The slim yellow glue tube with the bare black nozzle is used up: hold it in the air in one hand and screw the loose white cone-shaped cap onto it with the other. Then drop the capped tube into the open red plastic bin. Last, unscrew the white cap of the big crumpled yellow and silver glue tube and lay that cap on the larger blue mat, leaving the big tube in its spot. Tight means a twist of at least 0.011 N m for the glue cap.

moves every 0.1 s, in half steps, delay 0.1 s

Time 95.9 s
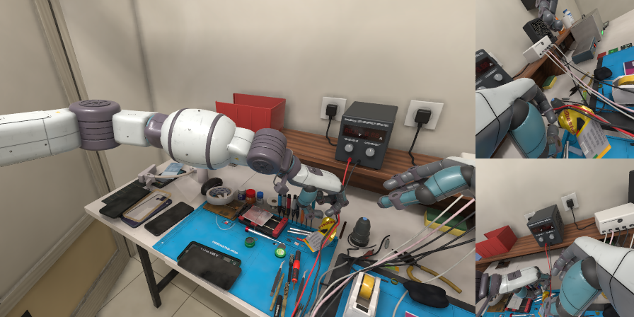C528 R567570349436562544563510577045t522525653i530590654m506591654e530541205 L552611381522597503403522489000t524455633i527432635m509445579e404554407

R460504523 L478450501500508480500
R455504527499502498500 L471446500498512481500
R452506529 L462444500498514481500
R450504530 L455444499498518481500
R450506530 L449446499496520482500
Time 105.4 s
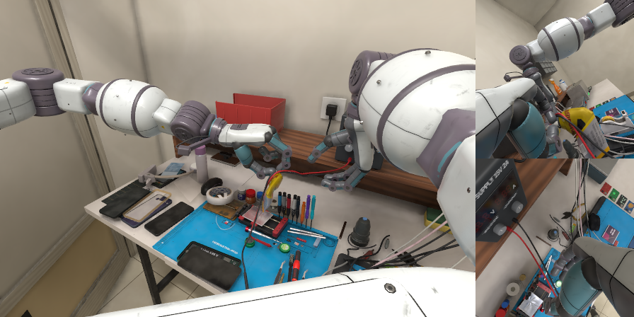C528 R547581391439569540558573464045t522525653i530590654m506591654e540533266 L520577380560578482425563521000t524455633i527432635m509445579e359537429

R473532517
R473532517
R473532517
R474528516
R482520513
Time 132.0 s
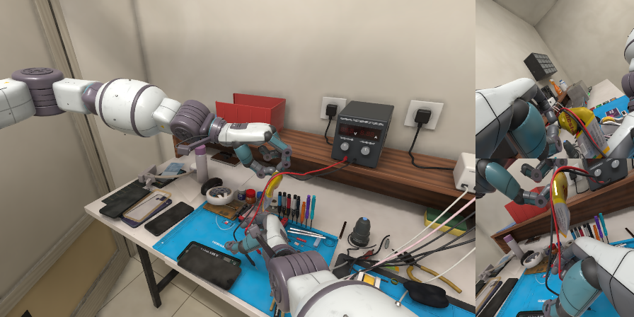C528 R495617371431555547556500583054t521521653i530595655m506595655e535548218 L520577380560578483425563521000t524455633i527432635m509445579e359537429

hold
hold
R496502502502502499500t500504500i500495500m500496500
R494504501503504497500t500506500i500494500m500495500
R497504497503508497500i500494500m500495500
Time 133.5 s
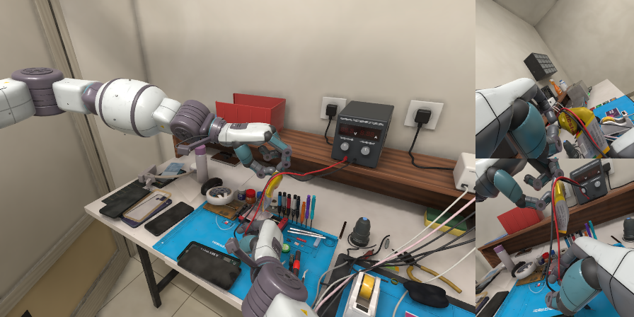C528 R495618370445554563569488571018t522536653i530571655m506577655e529566209 L520577380560578483425563521000t524455633i527432635m509445579e359537429

R498502496510520493500t500505500i500495500m500495500e481542487
R497502497514524491500t500505500i500494500m500495500
R498500496515526491500t500505500i500494499m500494500e473558490
R497504497514522491500t500505500m500494500
R499502498509516496500t500506500m500494500
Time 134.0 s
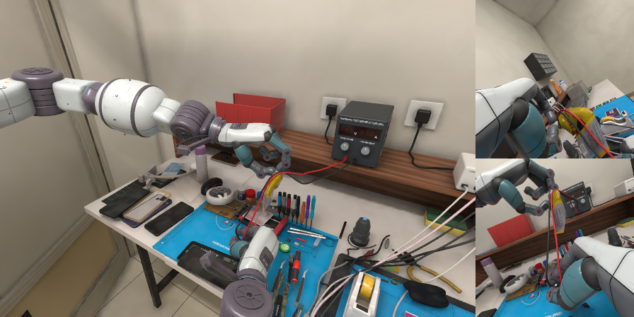C528 R495618370462550578580476554003t522543654i530563655m506569655e523577205 L520577379560578483425563521000t524455633i527432635m509445579e359537429

R497502499505508497500t500506499m500494499
Rt499507499m500494499
Rt500507498i500495498m500498499
Rt501515495i499489496m501497498
Rt502522492i499484494m501494497
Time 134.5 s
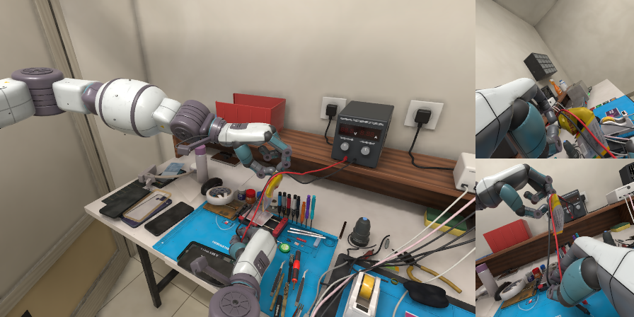C528 R495618370467548581582473549000t522546654i530563655m506563654e521583204 L520577379560578483425563521000t524455633i527432635m509445579e359537429

Rt502523492i499484494m501494497
Rt501522492
hold
Rm500496498
hold
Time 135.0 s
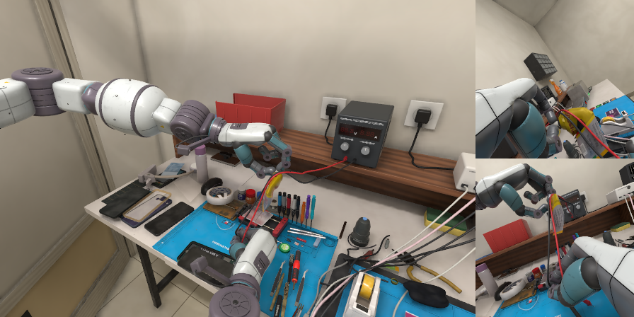C528 R495618370467548581582473549000t520547654i532560654m507560653e521583204 L520577379560578483425563521000t524455633i527432635m509445579e359537429

hold
hold
hold
hold
hold
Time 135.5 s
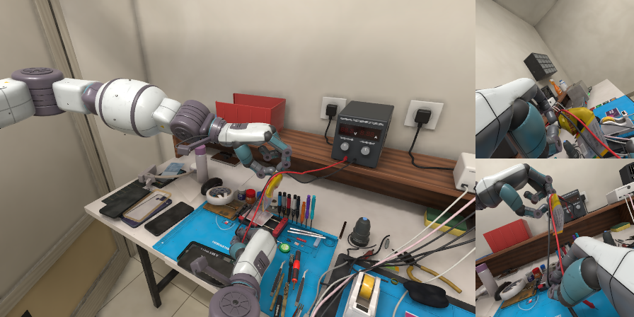C528 R495618370467548581582473550000t520547654i532560654m506560653e521583204 L520577379560578483425563521000t524455633i527432635m509445579e359537429

hold
hold
hold
hold
hold
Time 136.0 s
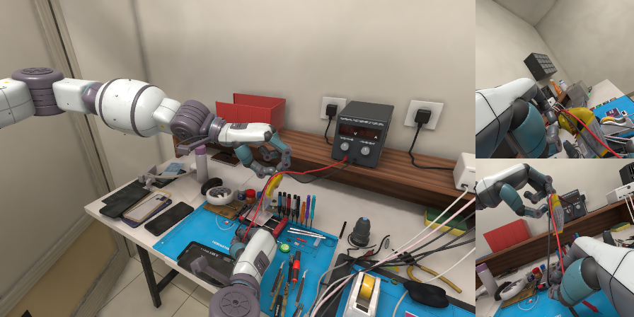C528 R495618370467548581582473550000t520547654i532560654m506560653e521583204 L520577379560578483425563521000t524455633i527432635m509445579e359537429

hold
hold
hold
hold
hold
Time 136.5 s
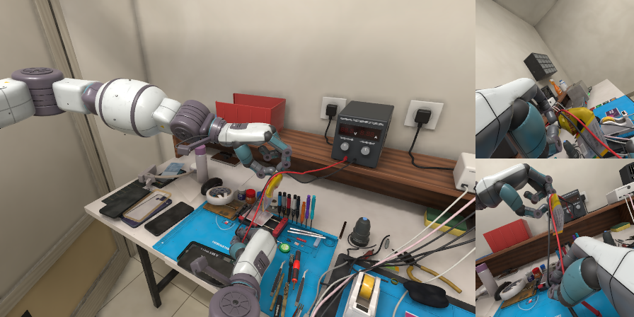C528 R495618370467548581582473550000t520547654i532560654m506560653e521583204 L520577379560578483425563521000t524455633i527432635m509445579e359537429

hold
hold
hold
hold
hold
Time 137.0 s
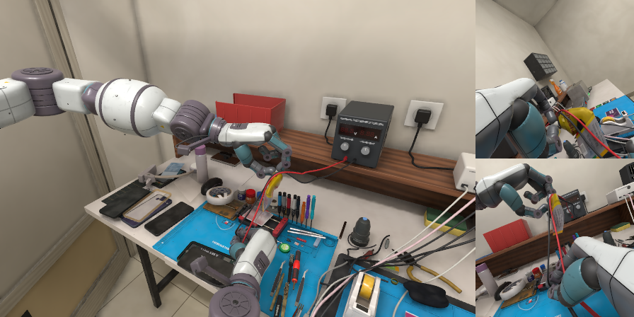C528 R495618370467548581582473549000t520547654i532560654m506560653e521583204 L520577379560578483425563521000t524455633i527432635m509445579e359537429

hold
hold
hold
hold
hold
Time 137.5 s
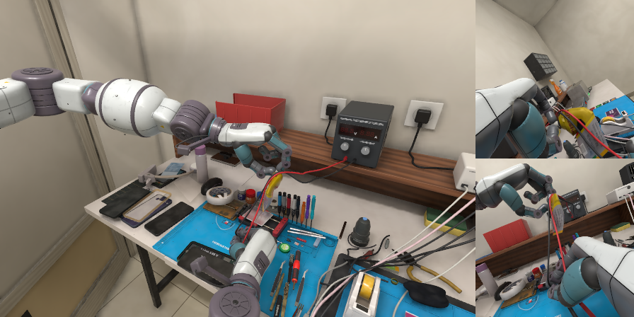C528 R495618370467548581582473549000t520547654i532560654m506560653e521583204 L520577379560578483425563521000t524455633i527432635m509445579e359537429

hold
hold
hold
hold
hold
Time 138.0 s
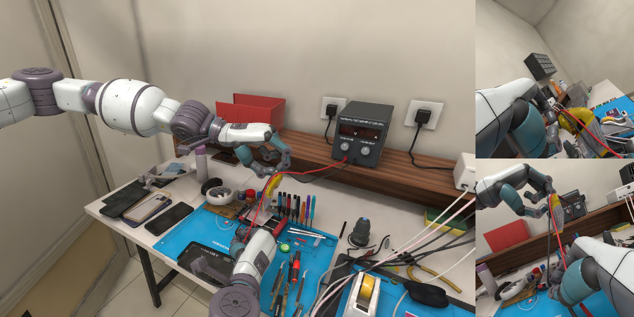C528 R495618370467548581582473549000t520547654i532560654m506560653e521583204 L520577379560578483425563521000t524455633i527432635m509445579e359537429

hold
hold
hold
hold
hold
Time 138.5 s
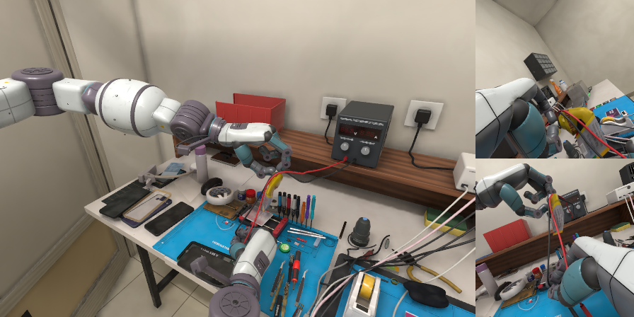C528 R495618370467548581582473549000t520547654i532560654m506560653e521583204 L520577379560578483425563521000t524455633i527432635m509445579e359537429

hold
hold
hold
hold
hold
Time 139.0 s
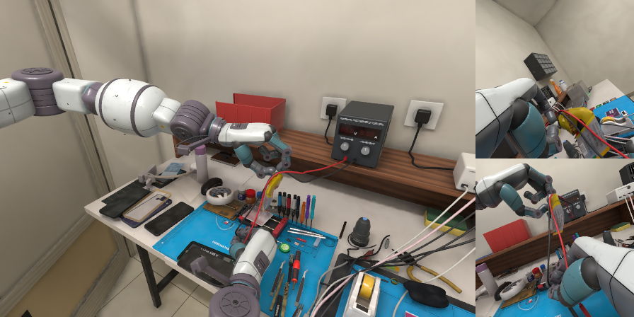C528 R495618370467548581582473549000t520547654i532560654m506560653e521583204 L520577379560578483425563521000t524455633i527432635m509445579e359537429

hold
hold
hold
hold
hold
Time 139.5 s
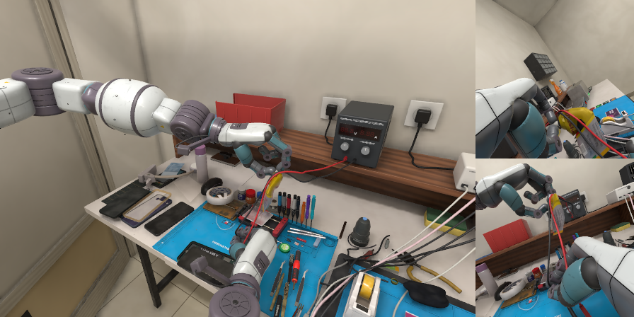C528 R495618370467548581582473549000t520547654i532560654m506560653e521583204 L520577379560578483425563521000t524455633i527432635m509445579e359537429

hold
hold
hold
hold
hold
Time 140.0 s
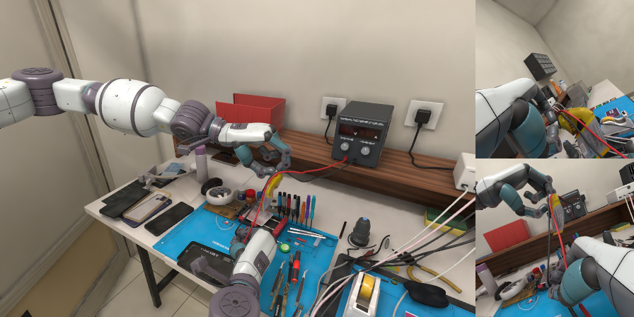C528 R495618370467548581582473549000t520547654i532560654m506560653e521583204 L520577379560578483425563521000t524455633i527432635m509445579e359537429

hold
hold
hold
hold
hold
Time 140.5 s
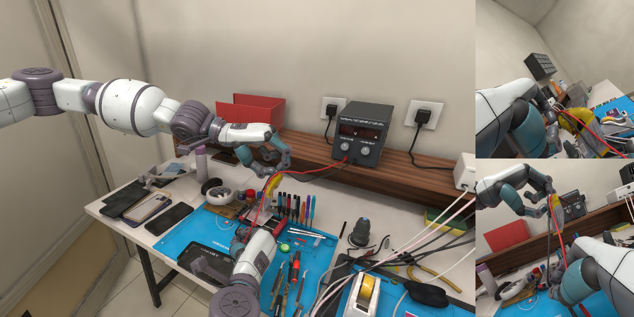C528 R495618370467548581582473549000t520547654i532560654m506560653e521583204 L520577379560578483425563521000t524455633i527432635m509445579e359537429

hold
hold
hold
hold
hold
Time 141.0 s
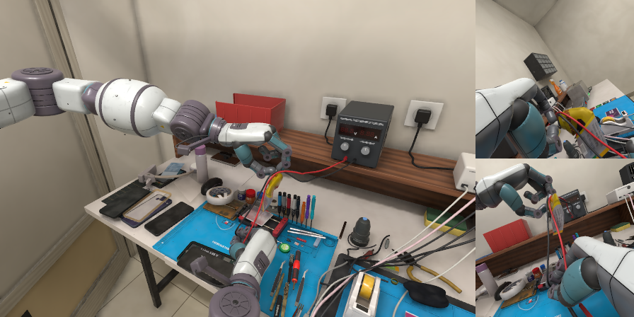C528 R495618370467548581582473549000t520547654i532560654m506560653e521583204 L520577379560578483425563521000t524455633i527432635m509445579e359537429

hold
hold
hold
hold
hold
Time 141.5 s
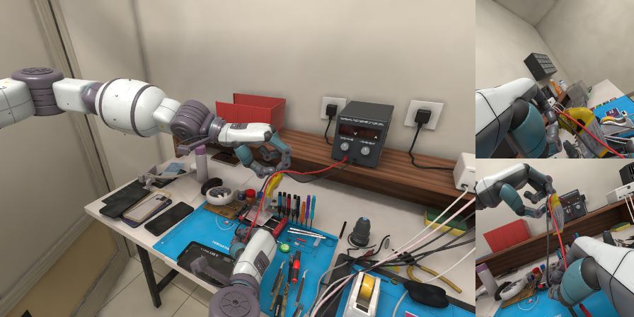C528 R495618370467548581582473549000t520547654i532560654m506560653e521583204 L520577379560578483425563521000t524455633i527432635m509445579e359537429

hold
hold
hold
hold
hold
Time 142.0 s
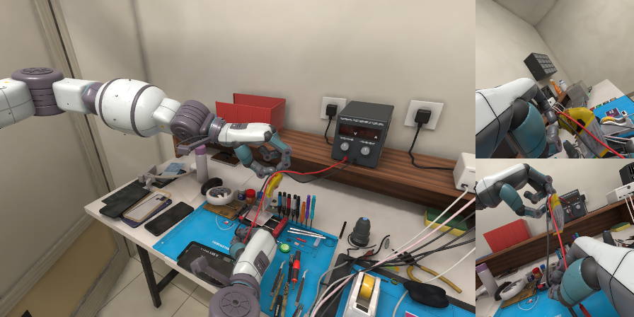C528 R495618370467548581582473549000t520547654i532560654m506560653e521583204 L520577379560578483425563521000t524455633i527432635m509445579e359537429

hold
hold
hold
hold
hold
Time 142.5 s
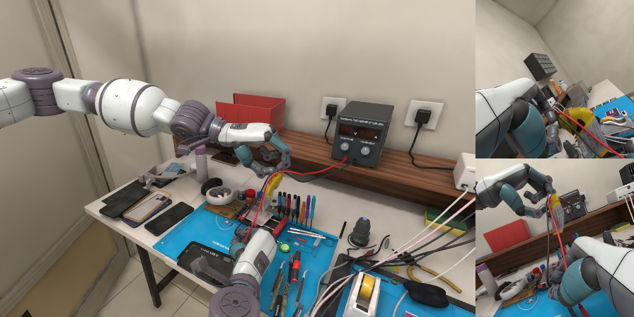C528 R495618370467548581582473549000t520547654i532560654m506560653e521583204 L520577379560578483425563521000t524455633i527432635m509445579e359537429

hold
hold
hold
hold
hold
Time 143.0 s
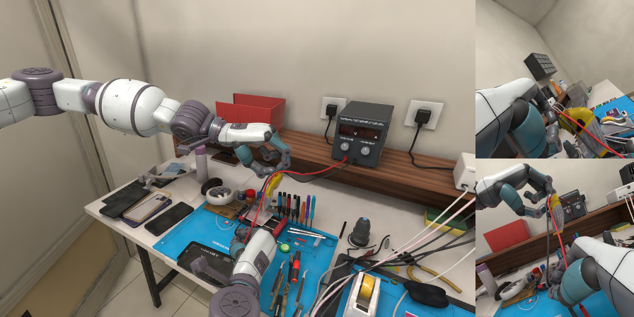C528 R495618370467548581582473549000t520547654i532560654m506560653e521583204 L520577379560578483425563521000t524455633i527432635m509445579e359537429

hold
hold
hold
hold
hold
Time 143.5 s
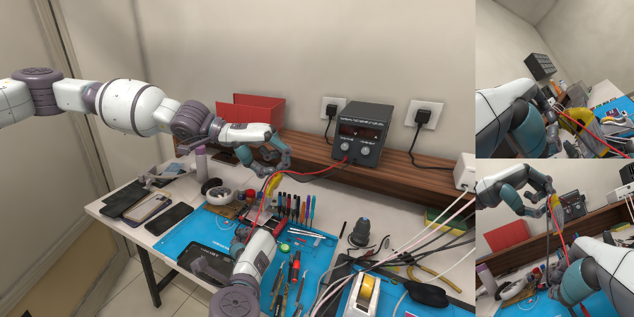C528 R495618370467548581582473549000t520547654i532560654m506560653e521583204 L520577379560578483425563521000t524455633i527432635m509445579e359537429

hold
hold
hold
hold
hold
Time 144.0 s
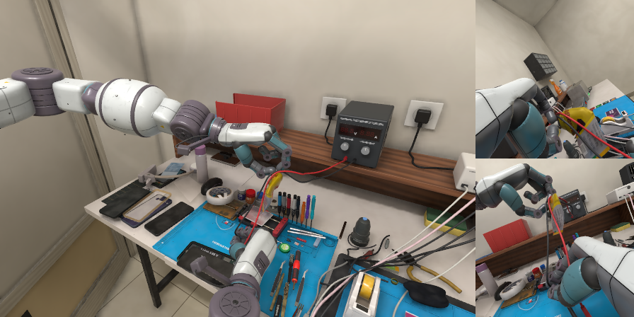C528 R495618370467548581582473550000t520547654i532560654m506560653e521583204 L520577379560578483425563521000t524455633i527432635m509445579e359537429

hold
hold
hold
hold
hold
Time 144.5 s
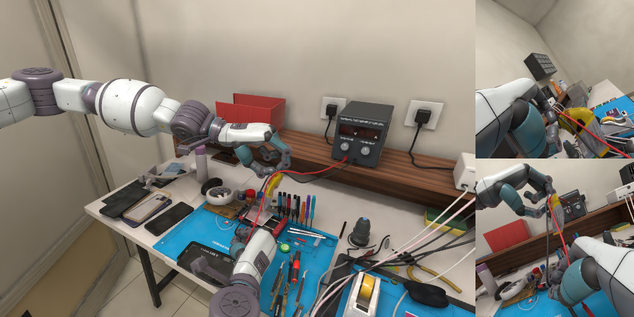C528 R495618370467548581582473550000t520547654i532560654m506560653e521583204 L520577379560578483425563521000t524455633i527432635m509445579e359537429

hold
hold
hold
hold
hold
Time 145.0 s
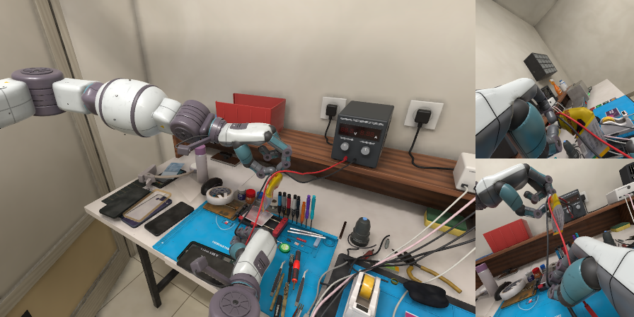C528 R495618370467548581582473550000t520547654i532560654m506560653e521583204 L520577379560578483425563521000t524455633i527432635m509445579e359537429

hold
hold
hold
hold
hold
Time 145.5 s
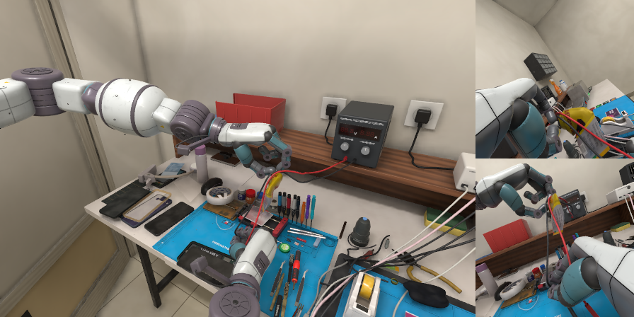C528 R495618370467548581582473550000t520547654i532560654m506560653e521583204 L520577379560578483425563521000t524455633i527432635m509445579e359537429

hold
hold
hold
hold
hold
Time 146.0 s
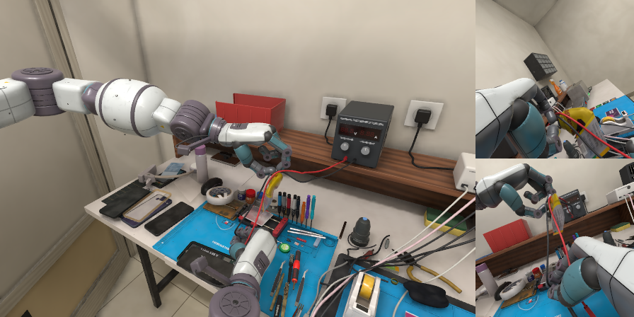C528 R495618370467548581582473550000t520547654i532560654m506560653e521583204 L520577379560578483425563521000t524455633i527432635m509445579e359537429

hold
hold
hold
hold
hold
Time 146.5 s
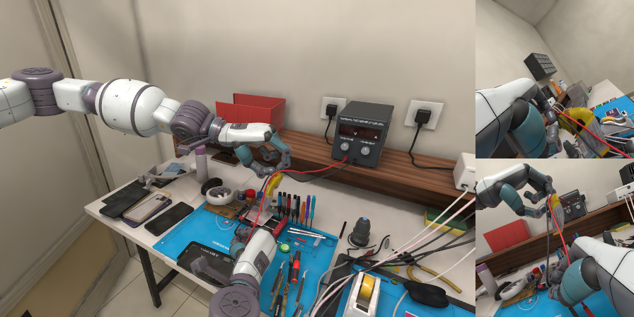C528 R495618370467548581582473550000t520547654i532560654m506560653e521583204 L520577379560578483425563521000t524455633i527432635m509445579e359537429

hold
hold
hold
hold
hold
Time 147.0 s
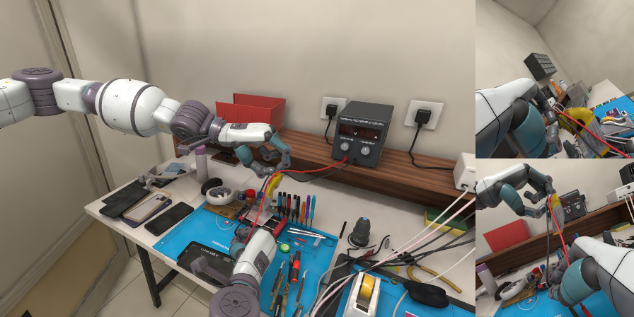C528 R495618370467548581582473550000t520547654i532560654m506560653e521583204 L520577379560578483425563521000t524455633i527432635m509445579e359537429

hold
hold
hold
hold
hold
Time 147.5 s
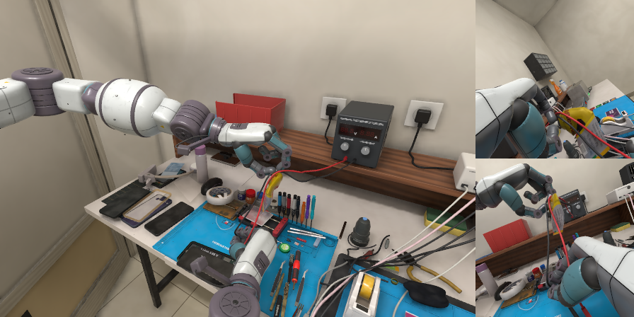C528 R495618370467548581582473549000t520547654i532560654m506560653e521583204 L520577379560578483425563521000t524455633i527432635m509445579e359537429

hold
hold
hold
hold
hold
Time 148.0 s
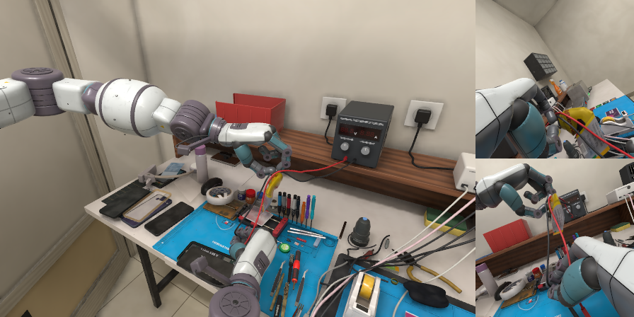C528 R495618370467548581582473550000t520547654i532560654m506560653e521583204 L520577379560578483425563521000t524455633i527432635m509445579e359537429

hold
hold
hold
hold
hold
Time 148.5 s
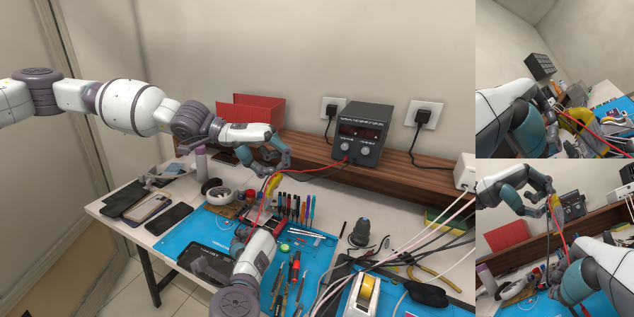C528 R495618370467548581582473550000t520547654i532560654m506560653e521583204 L520577379560578483425563521000t524455633i527432635m509445579e359537429

hold
hold
hold
hold
hold
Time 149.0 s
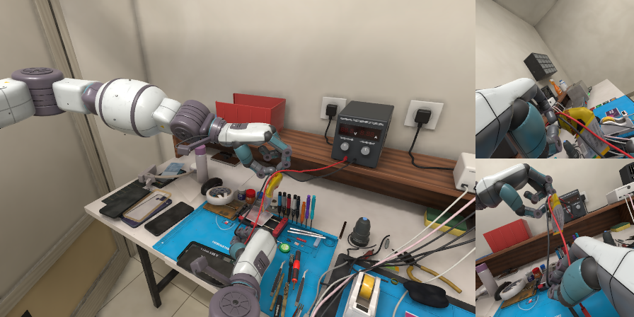C528 R495618370467548581582473550000t520547654i532560654m506560653e521583204 L520577379560578483425563521000t524455633i527432635m509445579e359537429

hold
hold
hold
hold
hold
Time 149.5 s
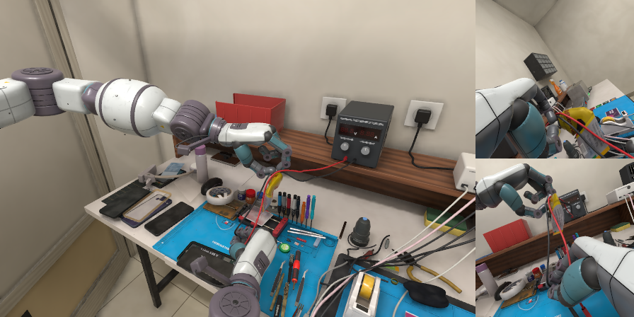C528 R495618370467548581582473550000t520547654i532560654m506560653e521583204 L520577379560578483425563521000t524455633i527432635m509445579e359537429

hold
R501498497499502503500
R501494493495502504500
R500486487491502509500
R502482479488502512500
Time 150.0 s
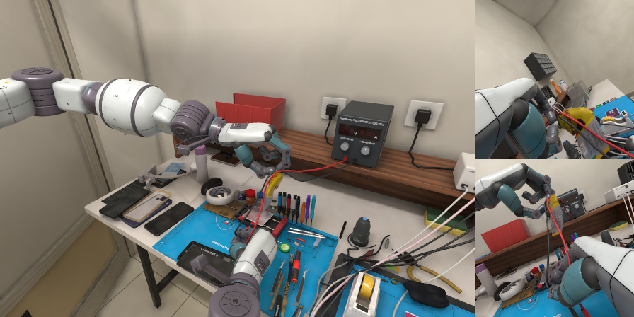C528 R495617369467549581584475549000t520547654i532560654m506560653e521581204 L520577379560578483425563521000t524455633i527432635m509445579e359537429

R501476473486502517500
R501472469484502518500
R502466471484502518500
R503464472484500514500
R500460476486496509500
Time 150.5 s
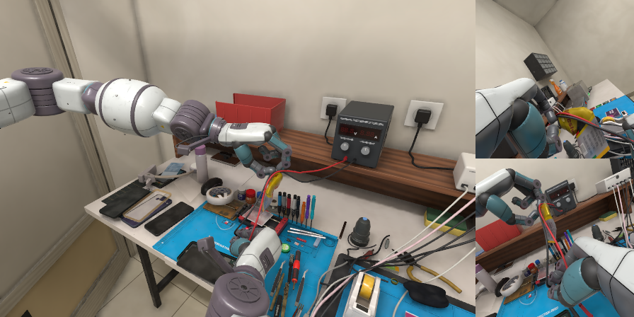C528 R495611362461553575587495549000t520547654i532560654m506560653e525564201 L520577379560578483425563521000t524455633i527432635m509445579e359537429

R502456479491492504500
R499450483494490501500
R500448485495488498500
R500446487494486496500
R501448488494486496500
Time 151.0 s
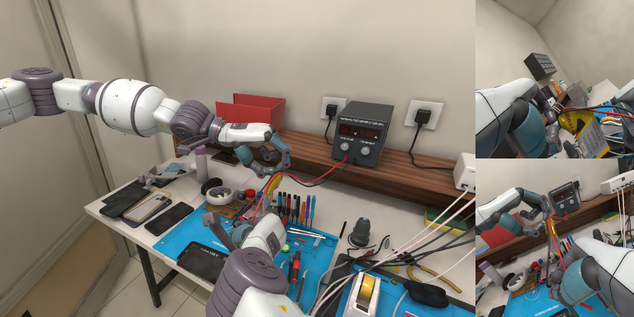C528 R495599357455558568583500556000t520547654i532560654m506560653e526546198 L520577379560578483425563521000t524455633i527432635m509445579e359537429

R502446490497488497500
R502448490497490499500
R502446490497490499500
R505448491497490497500e488450488
R507448492497490497500
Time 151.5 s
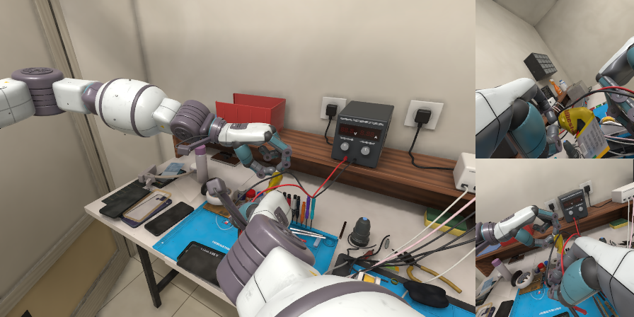C528 R495585354450561561577500564000t520547654i532560654m506560653e524531194 L520577379560578483425563521000t524455633i527432635m509445579e359537429

R509450491497490499500
R512454488497490499500
R516458486499492498500
R521462484500492500500
R523466483500492500500
